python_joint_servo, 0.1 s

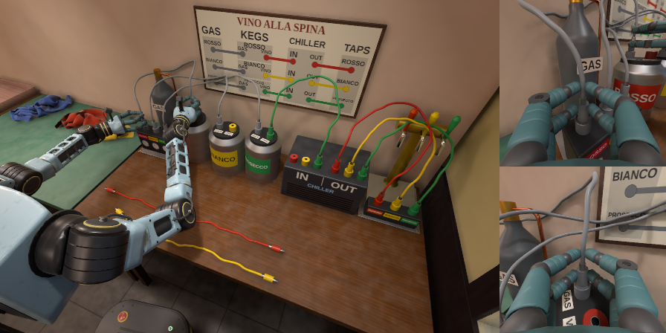R joints 43 7 -26 71 -20 -24 130, 769 -124 260, 99 12 0, 12 -99 2, 3, tips 18 -9 130, 19 10 129, -19 12 131, -19 -14 131. L joints 48 10 -15 39 112 -42 -7, 748 119 166, 72 -69 -1, -69 -72 -2, 3, tips 19 10 130, 19 -10 130, -19 -12 130, -19 14 130. Torso joints 687. Base. Camera -94 -552 806, 70 15 -70, 20 -98 -1
right.servo_j([0.745, 0.119, -0.453, 1.240, -0.353, -0.421, 2.266])
right.gripper.move(0.003)
right.move_thumb(0.018, -0.009, 0.130)
right.move_index(0.019, 0.010, 0.129)
right.move_middle(-0.019, 0.012, 0.131)
right.move_ring(-0.019, -0.014, 0.131)
left.servo_j([0.843, 0.167, -0.270, 0.680, 1.957, -0.732, -0.127])
left.gripper.move(0.003)
left.move_thumb(0.019, 0.010, 0.130)
left.move_index(0.019, -0.010, 0.130)
left.move_middle(-0.019, -0.012, 0.130)
left.move_ring(-0.019, 0.014, 0.130)
torso.move(0.687)
base.move(0.000, 0.000, 0.000)

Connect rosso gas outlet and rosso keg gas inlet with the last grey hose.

right.servo_j([0.750, 0.124, -0.458, 1.237, -0.337, -0.431, 2.259])
right.gripper.move(0.000)
right.move_thumb(0.018, 0.013, 0.117)
right.move_index(0.019, -0.022, 0.109)
right.move_middle(-0.019, -0.023, 0.108)
right.move_ring(-0.019, 0.022, 0.108)
left.servo_j([0.843, 0.167, -0.275, 0.682, 1.949, -0.728, -0.117])
left.gripper.move(0.000)
left.move_thumb(0.019, -0.012, 0.118)
left.move_index(0.019, 0.022, 0.108)
left.move_middle(-0.019, 0.022, 0.108)
left.move_ring(-0.019, -0.020, 0.109)
